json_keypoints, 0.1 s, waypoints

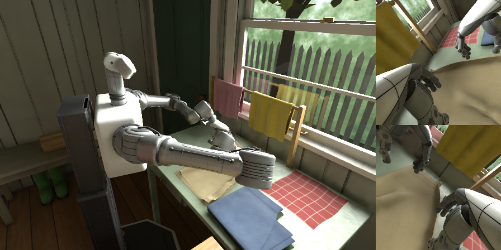R 556 -106 874, 2 1 -100, 93 37 2, 59, tips 13 13 134, 25 88 135, 7 88 135, -12 89 132. L 566 73 901, -1 1 -100, -91 42 2, 59, tips 12 -13 134, 25 -88 135, 7 -88 135, -11 -89 132. Base. Camera 59 -909 1598, 27 84 -46, 95 -31 -2
{"right": {"points": [553.9, -106.9, 993.7, 519.2, -120.5, 873.0, 592.5, -91.6, 874.4], "thumb": [12.5, 13.4, 133.7], "index": [24.8, 88.3, 135.1], "middle": [6.8, 88.5, 135.3], "ring": [-11.7, 89.1, 131.5]}, "left": {"points": [567.7, 71.1, 1021.2, 530.4, 89.1, 901.9, 602.1, 56.0, 900.6], "thumb": [12.4, -13.2, 134.0], "index": [24.9, -88.3, 135.0], "middle": [6.8, -88.4, 135.2], "ring": [-11.2, -88.7, 131.7]}, "base": [0.0, 0.0, 0.000]}

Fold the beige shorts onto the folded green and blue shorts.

{"right": {"points": [554.0, -107.2, 987.3, 519.5, -120.6, 866.6, 592.3, -91.9, 868.0], "thumb": [12.4, 13.7, 133.7], "index": [24.8, 88.4, 135.1], "middle": [6.8, 87.5, 135.3], "ring": [-11.7, 88.1, 131.5]}, "left": {"points": [520.3, 77.9, 1006.3, 482.4, 87.8, 886.4, 558.2, 70.1, 886.2], "thumb": [12.4, -14.1, 134.0], "index": [24.9, -87.3, 135.0], "middle": [6.8, -88.6, 135.2], "ring": [-11.2, -88.6, 131.7]}, "base": [-0.1, 0.0, 0.000]}
